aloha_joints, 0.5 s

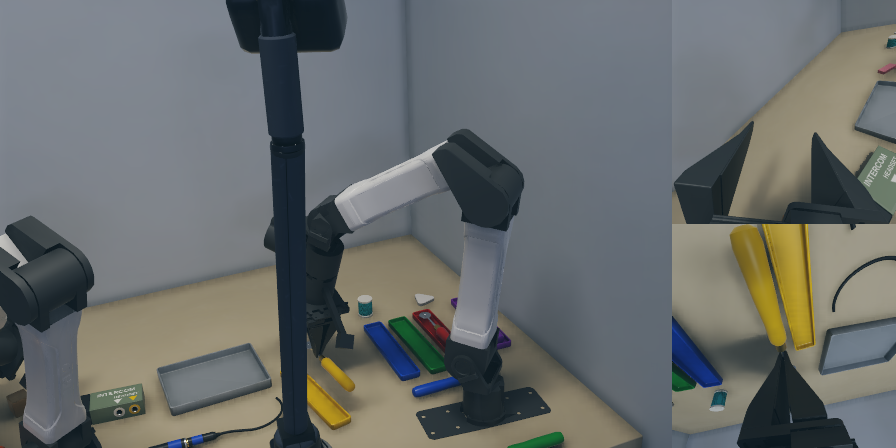R joints 50 -7 125 43 96 36, 232 -83 57, 28 18 -95, -25 96 11, 2. L joints -41 -15 149 9 24 95, 350 325 150, 78 -53 -33, -62 -60 -51, 75. Camera -832 112 770, 89 -20 -41, -25 -97 -7
[-0.723, -0.258, 2.606, 0.165, 0.419, 1.666, 1.00, 0.870, -0.114, 2.189, 0.747, 1.667, 0.622, 0.03]

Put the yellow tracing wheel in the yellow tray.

[-0.723, -0.258, 2.606, 0.165, 0.419, 1.666, 1.00, 1.004, -0.030, 2.182, 0.683, 1.699, 0.709, 0.00]
